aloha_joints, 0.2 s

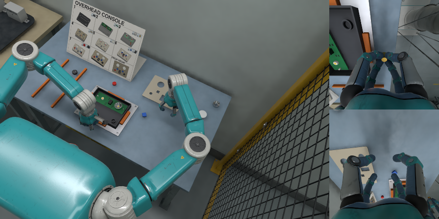R joints 84 46 -72 73 92 -90 -86, 562 -224 111, 0 1 -100, -64 77 0, 55, tips 0 -34 123, 34 0 123, 0 34 123, -34 0 123. L joints 89 36 -83 120 -92 80 -33, 321 67 64, 0 2 -100, -71 -71 -1, 9, tips 0 12 122, 11 0 123, 0 -10 123, -11 0 123. Torso joints 442. Base. Camera -54 -369 1166, 49 14 -86, 45 -88 12
[1.562, 0.626, -1.455, 2.102, -1.607, 1.400, -0.573, 0.07, 0.000, 0.012, 0.122, 0.011, 0.000, 0.123, 0.000, -0.010, 0.123, -0.011, 0.000, 0.123, 1.460, 0.800, -1.250, 1.274, 1.602, -1.567, -1.502, 0.44, 0.000, -0.034, 0.123, 0.034, 0.000, 0.123, 0.000, 0.034, 0.123, -0.034, 0.000, 0.123, 0.442, 0.000, 0.000, 0.000]

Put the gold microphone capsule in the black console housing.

[1.596, 0.622, -1.420, 2.059, -1.551, 1.424, -0.608, 0.00, 0.000, 0.000, 0.116, -0.004, 0.000, 0.113, 0.000, 0.006, 0.113, 0.004, 0.000, 0.113, 1.460, 0.800, -1.250, 1.274, 1.602, -1.567, -1.502, 0.44, 0.000, -0.034, 0.123, 0.035, 0.000, 0.123, 0.000, 0.034, 0.123, -0.034, 0.000, 0.123, 0.442, 0.000, 0.000, 0.000]
